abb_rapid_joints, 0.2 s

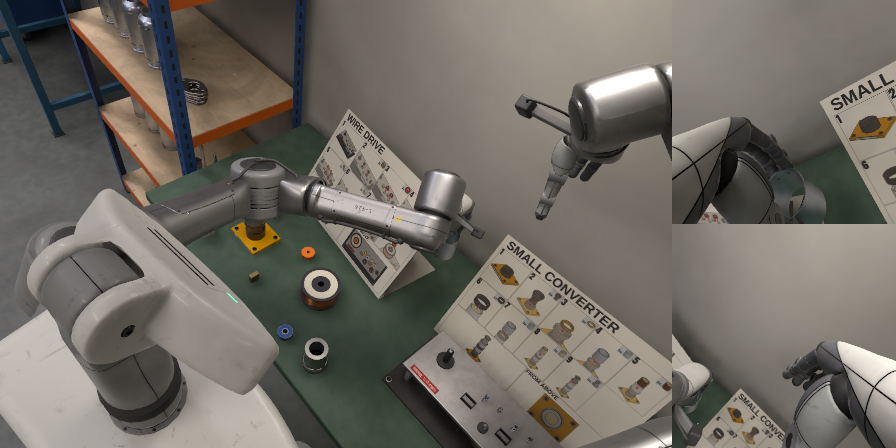R joints 93 60 -48 90 -105 96 -133, 645 -173 566, 0 0 -100, 100 0 0, 104, tips 9 -10 133, 25 112 135, 7 113 135, -11 113 131. L joints 67 21 -60 90 32 -89 75, 726 -35 262, 2 -1 -100, -100 -4 -2, 49, tips 13 -15 134, 26 -79 135, 7 -80 135, -11 -46 60. Torso joints 877. Base. Camera 9 -211 1048, 55 36 -75, 63 -77 9
T_ROB_R: MoveAbsJ [92.7,59.9,-48.4,90.1,-104.9,96.0,-132.7], vmax, fine, tool0;
T_ROB_R: g_MoveTo 103.7;
T_ROB_R: Set_thumb [8.8,-10.0,133.1];
T_ROB_R: Set_index [24.9,112.3,134.9];
T_ROB_R: Set_middle [6.5,112.7,135.3];
T_ROB_R: Set_ring [-11.4,113.1,131.3];
T_ROB_L: MoveAbsJ [67.1,20.7,-60.5,89.9,31.9,-89.5,75.4], vmax, fine, tool0;
T_ROB_L: g_MoveTo 48.7;
T_ROB_L: Set_thumb [12.7,-14.6,133.9];
T_ROB_L: Set_index [25.9,-78.5,135.3];
T_ROB_L: Set_middle [6.5,-80.4,135.4];
T_ROB_L: Set_ring [-10.7,-46.2,60.2];
Set_torso [876.8];
Set_base [0.0,0.0,0.0];

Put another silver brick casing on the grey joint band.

T_ROB_R: MoveAbsJ [92.7,60.0,-48.5,90.1,-105.0,95.9,-132.8], vmax, fine, tool0;
T_ROB_L: MoveAbsJ [64.3,25.9,-59.3,102.6,33.2,-96.1,78.1], vmax, fine, tool0;
T_ROB_L: g_MoveTo 33.9;
T_ROB_L: Set_thumb [12.7,-33.7,130.9];
T_ROB_L: Set_index [24.7,-69.6,133.4];
T_ROB_L: Set_middle [6.9,-71.9,133.0];
T_ROB_L: Set_ring [-10.7,-46.0,60.3];
